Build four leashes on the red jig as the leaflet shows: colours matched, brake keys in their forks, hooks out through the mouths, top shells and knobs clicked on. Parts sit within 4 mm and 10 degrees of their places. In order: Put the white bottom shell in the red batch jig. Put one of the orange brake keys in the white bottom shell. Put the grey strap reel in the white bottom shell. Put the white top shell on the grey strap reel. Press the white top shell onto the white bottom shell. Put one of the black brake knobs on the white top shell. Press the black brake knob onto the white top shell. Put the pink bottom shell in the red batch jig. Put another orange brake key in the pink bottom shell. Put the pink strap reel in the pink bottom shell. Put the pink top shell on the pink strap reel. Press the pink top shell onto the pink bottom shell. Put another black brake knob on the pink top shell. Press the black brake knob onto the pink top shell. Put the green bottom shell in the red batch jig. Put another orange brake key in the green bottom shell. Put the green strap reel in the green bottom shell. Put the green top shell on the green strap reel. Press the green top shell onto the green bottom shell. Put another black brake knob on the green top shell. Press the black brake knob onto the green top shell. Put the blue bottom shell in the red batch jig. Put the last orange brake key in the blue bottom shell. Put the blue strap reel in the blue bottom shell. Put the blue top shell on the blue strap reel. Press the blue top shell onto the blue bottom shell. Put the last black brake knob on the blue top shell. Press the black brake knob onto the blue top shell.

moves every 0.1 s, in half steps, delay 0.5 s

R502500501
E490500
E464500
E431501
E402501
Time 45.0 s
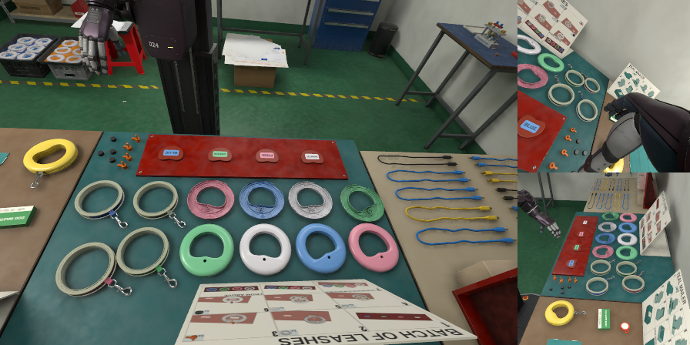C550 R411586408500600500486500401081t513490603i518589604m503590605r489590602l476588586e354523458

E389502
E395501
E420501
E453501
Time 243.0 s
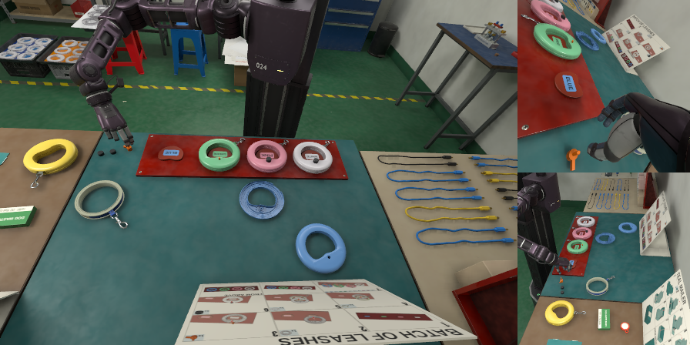C550 R400644397501600500562499421034t513516605i520563605m505562605r492534555l482533550e406579470

R503504501
hold
hold
hold
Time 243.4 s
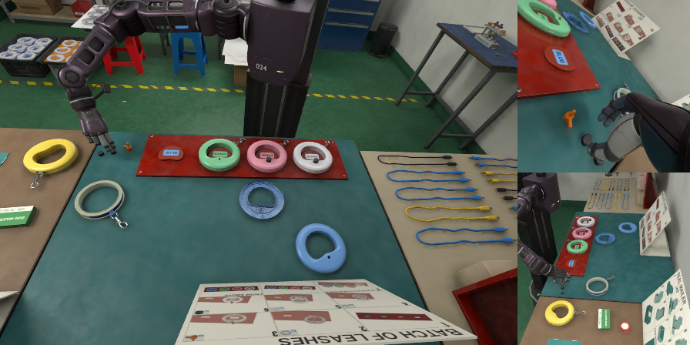C550 R390651396501600500555500417034t513516605i520563605m506562605r492534555l482533550e406580466

hold
R502498499
R502496499
hold
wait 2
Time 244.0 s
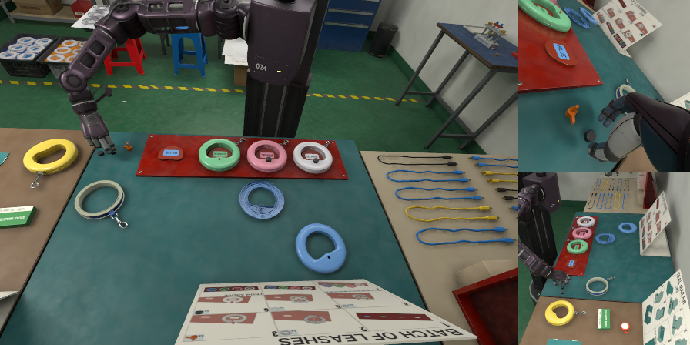C550 R390653396500600501555500416034t513516605i520563605m505562605r492534555l482533550e406581465

R504504500
R505510502498500501500
R504518500
R503524501
R503522501
R502514499
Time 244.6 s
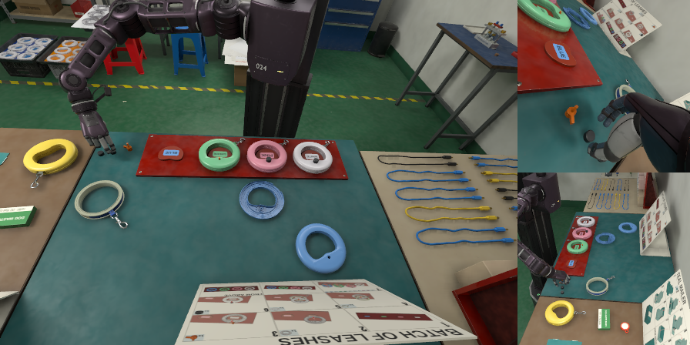C550 R390653396500600500555500416034t513516605i520563605m505562605r492534555l482533550e406581465

R502506499500500500500
hold
hold
Rt500507500i500494500m500494500
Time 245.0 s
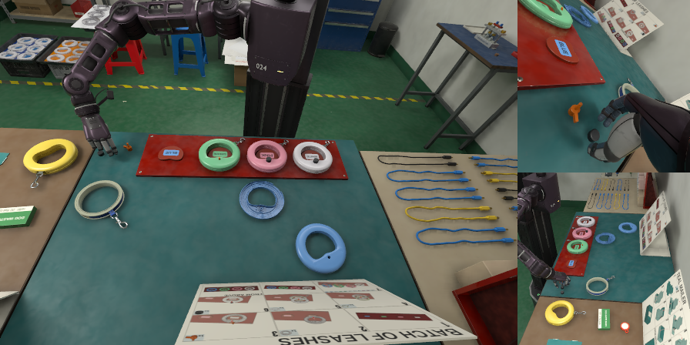C550 R390656396500600500555500416034t513516605i520563605m505562605r492534555l482533550e406582465

Rt500513500i500488500m500488500
Ri500488500m500488500
Rt500504499i500498499m500498499
Rt500507498i499497499m500497499r500500498l501500498
hold
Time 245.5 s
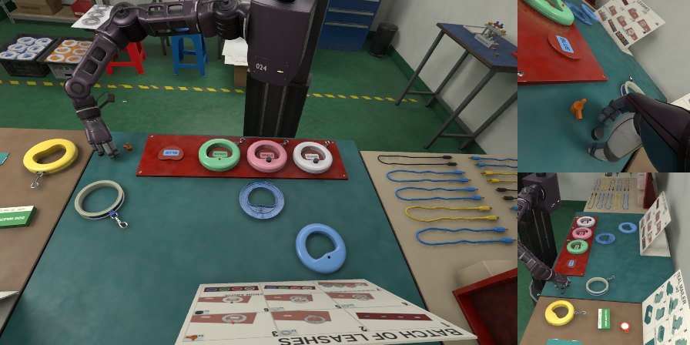C550 R390658396500600500555500416034t513516605i520563605m505562605r492534555l482533550e406583464

R503496501i499496499m500496499r500500498
R503482501r500500498l500500498
R504466500t501505499r500500498l500500498
R519448498500496500500r500500498
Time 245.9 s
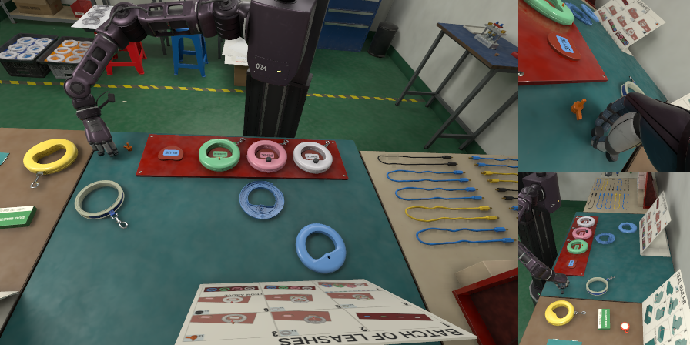C550 R390658396500600500555500416014t513526605i520553606m506552606r492534555l482533550e406583464

R537438498500492500500r499500498l500501498
R565446494500486500500
R591460491500480500500
R603476489500478500500
